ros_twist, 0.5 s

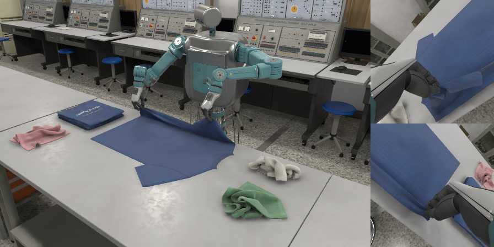R 493 -232 869, -37 0 -93, 93 1 -37, 0, tips 15 36 125, 22 49 125, 8 52 126. L 524 275 945, -22 0 -97, -97 -1 22, 0, tips 15 -36 125, 21 -48 125, 4 -47 125. Base. Camera 1764 1056 1598, -72 -54 -42, -60 80 0

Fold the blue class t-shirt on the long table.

right_twist: {linear: {x: 0.054, y: -0.001, z: -0.021}, angular: {x: 0.00, y: 0.15, z: 0.00}}
right_gripper: {position: 0.000}
right_thumb: {thumb_x: 0.000, thumb_y: 0.000, thumb_z: 0.000}
right_index: {index_x: 0.000, index_y: 0.000, index_z: 0.000}
right_middle: {middle_x: 0.000, middle_y: 0.000, middle_z: 0.000}
left_twist: {linear: {x: 0.157, y: -0.004, z: -0.090}, angular: {x: 0.00, y: 0.04, z: 0.00}}
left_gripper: {position: 0.000}
left_thumb: {thumb_x: 0.000, thumb_y: 0.000, thumb_z: 0.000}
left_index: {index_x: 0.000, index_y: 0.000, index_z: 0.000}
left_middle: {middle_x: 0.000, middle_y: 0.000, middle_z: 0.000}
cmd_vel: {linear: {x: 0.000, y: 0.000}, angular: {z: 0.000}}
